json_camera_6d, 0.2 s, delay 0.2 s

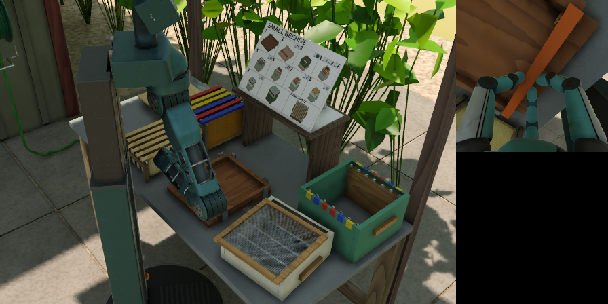R -122 147 1943, 14 70 70, -76 53 -37, 21, tips 0 -23 152, 14 8 150, -14 8 150. Base. Camera 1360, 1 -80 -61
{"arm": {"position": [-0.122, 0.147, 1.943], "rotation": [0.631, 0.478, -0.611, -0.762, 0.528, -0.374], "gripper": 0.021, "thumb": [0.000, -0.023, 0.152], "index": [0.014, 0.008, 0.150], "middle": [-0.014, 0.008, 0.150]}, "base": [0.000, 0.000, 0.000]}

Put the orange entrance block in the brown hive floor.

{"arm": {"position": [-0.122, 0.164, 1.956], "rotation": [0.632, 0.478, -0.610, -0.762, 0.528, -0.375], "gripper": 0.006, "thumb": [0.000, -0.015, 0.149], "index": [0.009, 0.006, 0.147], "middle": [-0.009, 0.006, 0.147]}, "base": [0.000, 0.000, 0.000]}
